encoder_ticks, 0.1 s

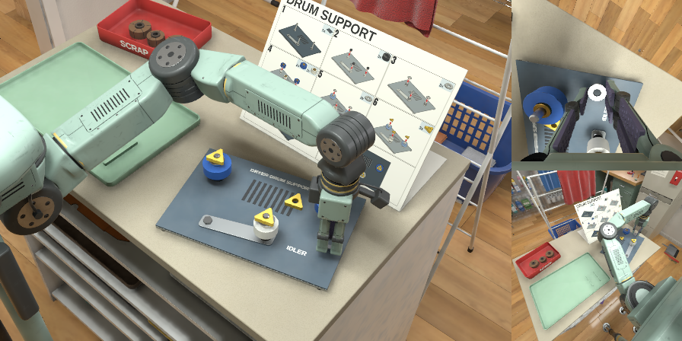R joints 9 111 87 84 69 95 -31, 555 -449 48, -1 0 -100, -89 -45 1, 29. Torso joints 579. Base. Camera -75 -801 980, 52 44 -73, 65 -76 0
2154,3309,3032,2999,2836,3132,1692,29,579,0,0,2048

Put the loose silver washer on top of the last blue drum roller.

2150,3337,3007,2956,2818,3177,1756,0,579,0,0,2048
